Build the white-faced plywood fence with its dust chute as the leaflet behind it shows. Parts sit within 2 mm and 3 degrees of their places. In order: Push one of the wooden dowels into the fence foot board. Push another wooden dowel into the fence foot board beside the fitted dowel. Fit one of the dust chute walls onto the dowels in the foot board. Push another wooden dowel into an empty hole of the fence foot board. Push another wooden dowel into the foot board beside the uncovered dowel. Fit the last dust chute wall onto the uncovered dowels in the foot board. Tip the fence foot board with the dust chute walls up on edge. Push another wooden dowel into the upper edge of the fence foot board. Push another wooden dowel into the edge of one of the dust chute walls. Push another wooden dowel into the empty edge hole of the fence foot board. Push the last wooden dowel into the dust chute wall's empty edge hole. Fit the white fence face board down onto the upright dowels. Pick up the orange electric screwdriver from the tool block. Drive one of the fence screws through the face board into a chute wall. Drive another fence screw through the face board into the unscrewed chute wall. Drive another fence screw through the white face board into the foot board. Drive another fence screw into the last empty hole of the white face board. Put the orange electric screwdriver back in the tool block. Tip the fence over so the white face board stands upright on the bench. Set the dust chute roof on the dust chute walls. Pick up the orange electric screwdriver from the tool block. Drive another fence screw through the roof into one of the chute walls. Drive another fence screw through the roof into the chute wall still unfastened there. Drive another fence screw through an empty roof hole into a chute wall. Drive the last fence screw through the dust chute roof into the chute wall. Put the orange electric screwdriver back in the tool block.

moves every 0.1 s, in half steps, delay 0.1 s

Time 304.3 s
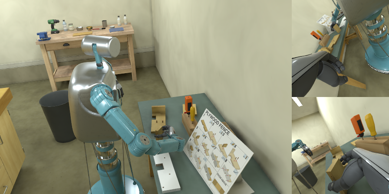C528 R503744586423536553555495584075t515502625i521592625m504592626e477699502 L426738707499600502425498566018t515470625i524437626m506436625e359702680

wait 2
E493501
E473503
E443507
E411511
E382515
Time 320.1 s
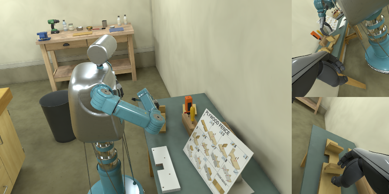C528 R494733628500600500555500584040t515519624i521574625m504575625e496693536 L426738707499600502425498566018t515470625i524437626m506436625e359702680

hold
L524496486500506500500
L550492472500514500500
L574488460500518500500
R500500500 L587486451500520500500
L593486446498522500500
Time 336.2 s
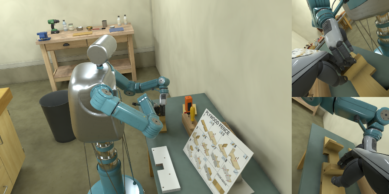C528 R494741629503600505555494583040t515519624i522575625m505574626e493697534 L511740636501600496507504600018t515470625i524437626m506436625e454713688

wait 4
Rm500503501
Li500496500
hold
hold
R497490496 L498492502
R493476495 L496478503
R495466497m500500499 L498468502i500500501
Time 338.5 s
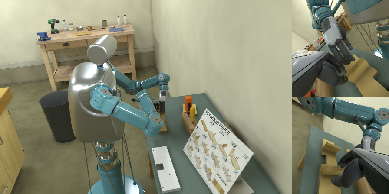C528 R494732626502600504557495582040t515519624i521574625m504575626e493694532 L511733635501600497509503600019t515470625i524436626m506436625e458711688

B502502442
B503502441
B503502447
B502501460
B501500477
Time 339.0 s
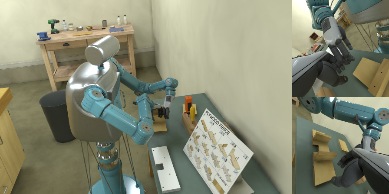C528 R499732609503600504573495569040t515519624i521574625m504575626e479694517 L518733614500600497529503596019t515470625i524436626m506436625e476711676

hold
hold
hold
hold
hold
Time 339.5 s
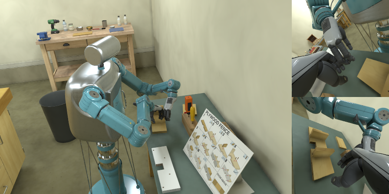C528 R500732605503600503575495566040t515519624i521574625m504575626e476694514 L519733609500600497533503594019t515470625i524436626m506436625e479711674

E507498
E528494
E559489
E592483
E615479
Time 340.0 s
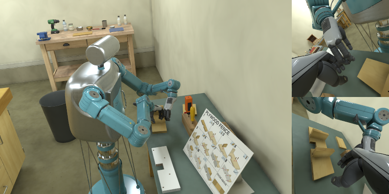C528 R500732605503600503575495566040t515519624i521574625m504575626e476694514 L519733609500600497533503594019t515470625i524436626m506436625e479711674

E625477
E618478
E596483
E561489
hold
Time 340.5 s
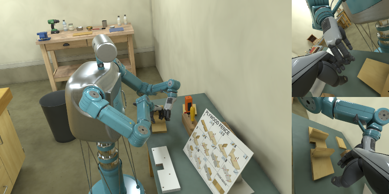C528 R500732605503600503575495566040t515519624i521574625m504575626e476694514 L519733609500600497533503594019t515470625i524436626m506436625e479711674

hold
hold
hold
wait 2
L517498522499496491500t500501500i500499500m500499501
L531496546497494481500t500507500i500493500m500493501
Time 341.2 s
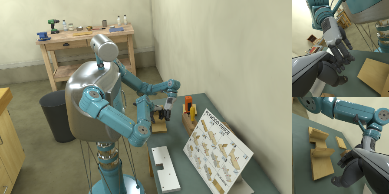C528 R500732605503600503575495566040t515519624i521574625m504575626e476694514 L519733609500600497533503594019t515470625i524436626m506436625e479711674

L529496569495490472500t500509500i500492500m500492501
L517498583493486465500m500493500
L495502589494482458500
L475506589493482456500e384516590
L457508590493482456500e360510584
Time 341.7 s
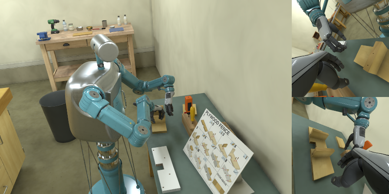C528 R500732605503600503575495566040t515519624i521574625m504575626e476694514 L525732627527596494523500597035t515478625i524428626m506428626e468713691

L445508588495482456500e342496576
L440512579496484457500e329488554
L438516574498486458500e320494510
L436522575498486458500e310488478
L435526577499484456500e315466469
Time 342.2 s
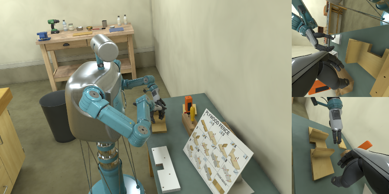C528 R500732605503600503575495566040t515519624i521574625m504575626e476694514 L513734649564577495508500600036t515479625i524428626m506427626e426713706

L445526568499488462500e356454476
L460522553501492472500e406458482
L475516533501494483500e445470487
L483510519500496489500
L491506511501498494500
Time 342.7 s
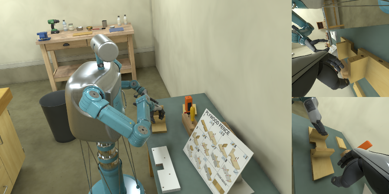C528 R500732605503600503575495566040t515519624i521574625m504575626e476694514 L501738665583555502498500600036t515479625i524428626m506427626e393703701

hold
hold
hold
hold
L501514498
L501530498
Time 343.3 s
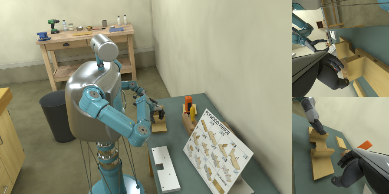C528 R500732605503600503575495566040t515519624i521574625m504575626e476694514 L500739666585553503497500600036t515479625i524428626m506427626e391702700

L503542499
L501546498
L500542500
L500530500
L500516500
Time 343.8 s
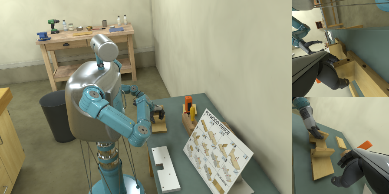C528 R500732605503600503575495566040t515519624i521574625m504575626e476694514 L500749666585553503497500600036t515479625i524428626m506427626e392705697

hold
hold
Lt500495500i500504500m500503500
Lt500493500i500507500m500506500
hold
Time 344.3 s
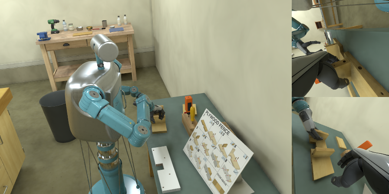C528 R500732605503600503575495566040t515519624i521574625m504575626e476694514 L500751666585553503497500600032t515477625i524430626m506429626e392706697

Lt500494500i500507500m500506500
Lt500495500i500507500m500506500
Lt500495500i500507500m500506500
Lt500500499i500507500m500506500
Li500502499m500506499
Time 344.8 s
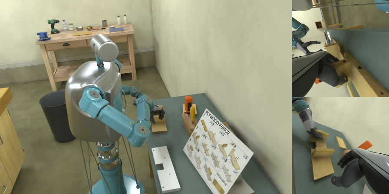C528 R500732605503600503575495566040t515519624i521574625m504575626e476694514 L500751666585553503497500600016t515470625i524440626m506438626e392706697

Lt500498499i499503498m500501499
Lt501487497i498508497m500504498
Lt502477493i498512496m499508496
Lt503472490i497516495m499512495
Lm499512494
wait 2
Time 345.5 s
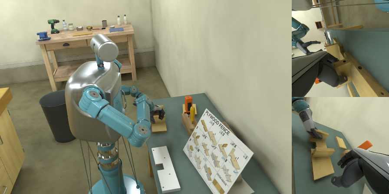C528 R500732605503600503575495566040t515519624i521574625m504575626e476694514 L500751666585553502497500600012t515468624i524441626m506441625e392706697

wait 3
L499500502
hold
hold
L503498503499500506500
L506494502499500513500
L511488500500500520500
L515484500500500526500
L518482499497500532500
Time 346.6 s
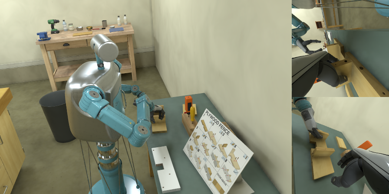C528 R500733605503600503575495566040t515519624i521574625m504575626e476694514 L501750666580560502497500600012t516468624i524441626m506441625e396705701

L520480500498498536500
L522480500499498539500
L523482501499500539500
L526484500498500540500t502473490i497515494m499510496
L526486500498498540500e591498526
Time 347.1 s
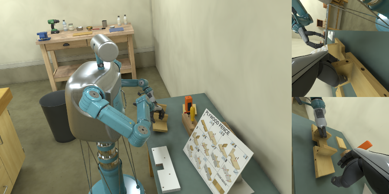C528 R500732605503600503575495566040t515519624i521574625m504575626e476694514 L506747666557582502497500600012t515469624i524442626m506441625e413705711

L526488500499498539500
L528490501499500539500
L528492501498500540500
L528496501498500540500
L528498501499500539500
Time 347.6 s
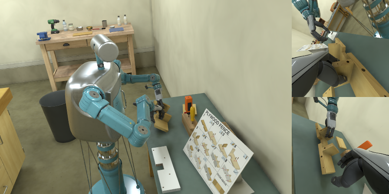C528 R500732605503600503575495566040t515519624i521574625m504575626e476694514 L512745666523597501497500600012t514469625i524442626m506441625e437703716

L530498502499498539500
L530500502499498539500
L530504502499500539500
L528508501499500539500
L525510502500500537500
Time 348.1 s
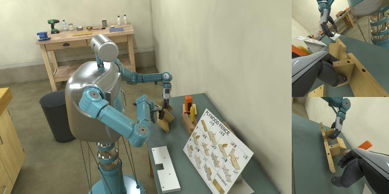C528 R500732605503600503575495566040t515519624i521574625m504575626e476694514 L518745667488599499497500600012t514468624i524442626m506441625e459703710

L523512501500500535500
L519514502499500532500
L514516502499500528500
L510516502501500522500
L508516501501500518500t505473490m500511495
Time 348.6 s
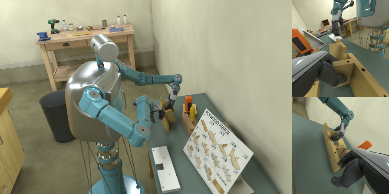C528 R500733605503600503575495566040t515519624i521574625m504575626e476695514 L523747667458591498496501600012t514468624i524442626m505441625e476701699

L509508499499500513500
L504506500501500509500
L503506499501502507500
hold
L500506500t502479493i498512496m500508497
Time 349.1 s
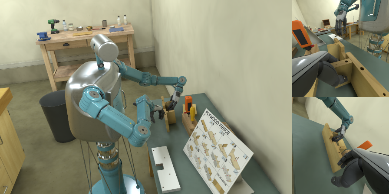C528 R500732605503600503575495566040t515519624i521574625m504575626e476695514 L524748667447585498497500600012t515469625i524442626m506441625e483698693

Lt501493498i499504499m500503499
Lt500501500i500499500m500499500
Lt500501500i500499500m500499500
L498500499t500501500i500498500m500498500
Lt500501500i500498500m500497500
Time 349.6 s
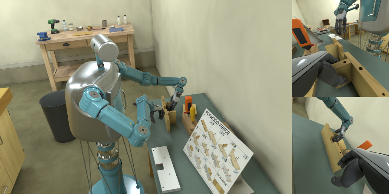C528 R500733605503600503575495566040t515519624i521574625m504575626e476695514 L524749667447585499497499600016t515471625i524440626m506440625e483698692

Lt500504500i499493500m500494500
Lt500509499i500489499m500491500
Lt500507499i500491499
Lt500502500
Li500499500
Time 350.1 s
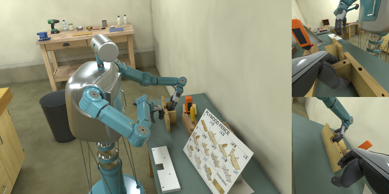C528 R500732605503600503575495566040t515519624i521574625m504575626e476695514 L524749667447585499497499600033t515478624i524430626m506431625e483698692

hold
hold
hold
L500478500
L500454500e496484524
L501430503e499468539
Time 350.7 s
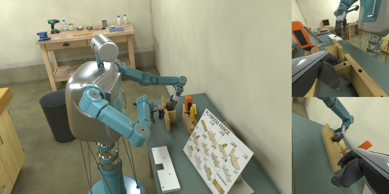C528 R500733605503600503575495566040t515519624i521574625m504575626e476695514 L524746667447585499497500600033t515477625i524429626m506430626e483698693

L504420506499498497500t500495500i500504500m500503500e498456545
L517430527500490485500t500493500i500506500m500506500e487460551
L530452547503482473500i500506500
L540488565505476463500t500496499i500502499m500502499
L546520572508472460500t501488497i499506499m500505498
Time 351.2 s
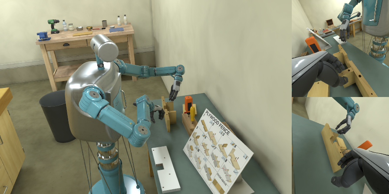C528 R500733605503600503575495566040t515519624i521574625m504575626e476694514 L529730674460591496488499599021t515471625i524435626m506435626e480689705

L546540572509472458500t500496499i500503500m500502500
L547548568511474459500t501490497i499506499m500506499
L541548561511478463500t500505501i501498500m500499501
L534540549508482471500
L519524528505490483500
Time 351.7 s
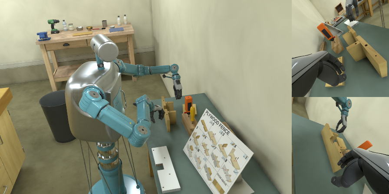C528 R500732605503600503575495566040t515519624i521574625m504575626e476694514 L542741691494600499465499594011t516465623i523439625m506439625e470689713

L507508509
L502502501501500498500
hold
hold
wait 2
L499500497
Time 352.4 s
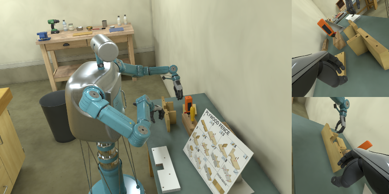C528 R500732605503600503575495566040t515519624i521574625m504575626e476694514 L544743694500600500462500593018t515469624i524436625m506437625e468690714

hold
hold
hold
R500496500e493506501 L500496500
R500482500e478512506 L500482500e498490495
R500464500e467506512 L498464499e498478490
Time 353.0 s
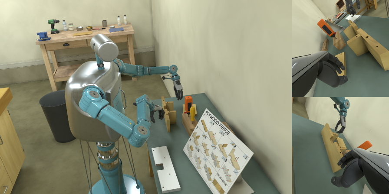C528 R500732605503600503575495566040t515519624i521574625m504575626e475695514 L544742693500600500462500593018t515469624i524436625m506437625e468690714

R498452499e466496514 L498450499e498470488
R498448499e470488515 L500446500e498466488
R500454500e473484512 L502454501e500466489
R502460501e476480511 L500460500e500466489
R502462501e476480511 L500462500e501468487
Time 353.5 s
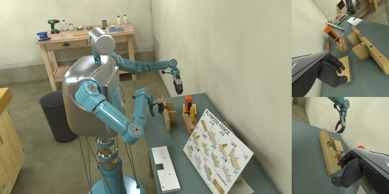C528 R500719605503600504575495566040t515519624i521574625m504575626e468694518 L544730693500600500462500593018t515469624i524436625m506437625e468682711

R500466500e473482512 L500466500e502468486
R500478500e467488512 L501478498e503472484
Re474502511 Le501488487
L500502500
hold
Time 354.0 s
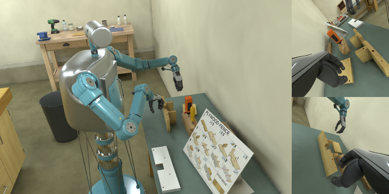C528 R500713605503600503575495566040t515519624i521574625m504575626e460690521 L544724693500600500462500593018t515469624i524436625m506437625e469675708

hold
hold
hold
B502499494
B505497482
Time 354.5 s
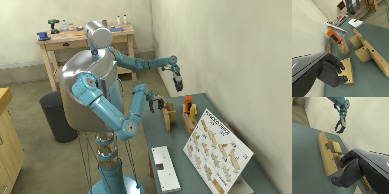C528 R500713605503600503575495565040t515519624i521574625m504575626e460691521 L544724693500600500463500593018t515469624i524436625m506437625e469676708

B509495468
B512493455
B515492444
R501500498 B518490436
B519489431
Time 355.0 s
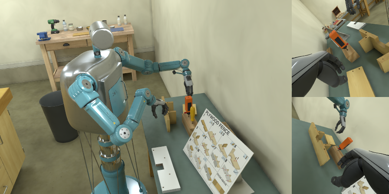C528 R505713586504600503585495552040t515519624i521574625m504575626e454691511 L563724666500600500478500598018t515469624i524436625m506437625e488676695

B519489429
B519489430
B518490435
B515491443
B512493454
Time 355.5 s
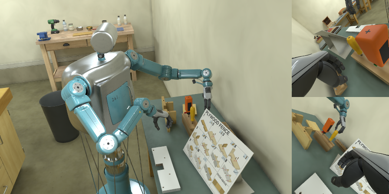C528 R507713553504600502596495528040t515519624i521574625m504575626e438691495 L584724615499600500504500600018t515469624i524436625m506437625e519676663

B509495466
B506497480
hold
hold
hold
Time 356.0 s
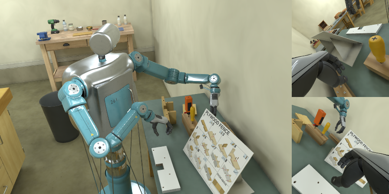C528 R506713542505600502598495520040t515519624i521574625m504575626e430691489 L588724597500600501513500599018t515469624i524436625m506437625e530676647

hold
hold
hold
hold
L513512486500484500500
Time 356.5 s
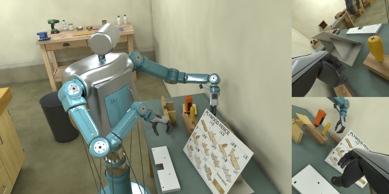C528 R506713543505600501598495520040t515519624i521574625m504575626e430691489 L588724597500600500513500599018t515469624i524436625m506437625e529676647

L525522473500468500500
L532528464500458500500
L536530462500454500500
L536532462500454498500
L536532462500454498500
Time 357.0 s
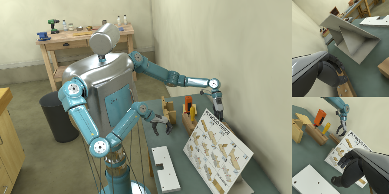C528 R506713543505600501598495520040t515519624i521574625m504575626e430691489 L595730589499600500481500598018t515469624i524436625m506437625e529678642

L536532462500454498500
L536532462500454498500
L536532462500454498500
L534532462500456500500
L528526466500462498500
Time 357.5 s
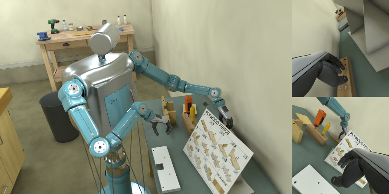C528 R506713543505600501598495520040t515519624i521574625m504575626e430691489 L604739579499600500443500582018t515469624i524436625m506437625e529681632

L523520473500470498500
L516516482500478498500
L511510489500486500500
L505506495502494500500
hold
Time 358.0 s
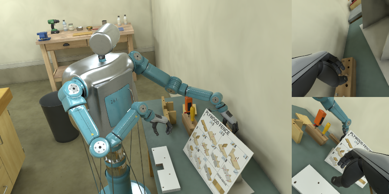C528 R506713543505600501598495520040t515519624i521574625m504575626e430691489 L609743574500600500426500568018t515469624i524436625m506437625e530681623

hold
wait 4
L502500502
L502500502500498500500
hold
hold
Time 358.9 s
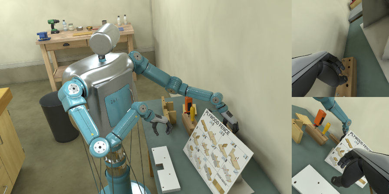C528 R506713543505600501598495520040t515519624i521574625m504575626e430691489 L609743574500600500426500567018t515469624i524436625m506437625e530681622

L500512498
L500524498498500500500
L500526498
L500522500
L500514500
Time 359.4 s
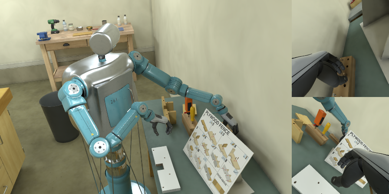C528 R506713543505600501598495520040t515519624i521574625m504575626e430691489 L609747574500600499426500567018t515469624i524436625m506437625e530680620

hold
hold
Lt500498500i500502500m500503500
Lt500496500i500504500m500505500
Lm500505500
Lt500496500i500504500m500505500
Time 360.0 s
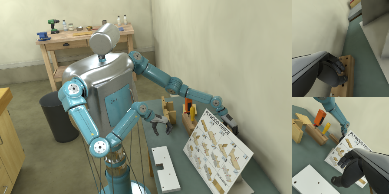C528 R506713543505600501598495520040t515519624i521574625m504575626e430691489 L609749574500600499426500567014t515468624i524438625m506439625e530680619

Lt500497500i500504500m500505500
Lt500497500i500504500m500505500
Lt499497500i500505500m500505500
Lt499497500i500505500m500504500
Lt500496500i500505500
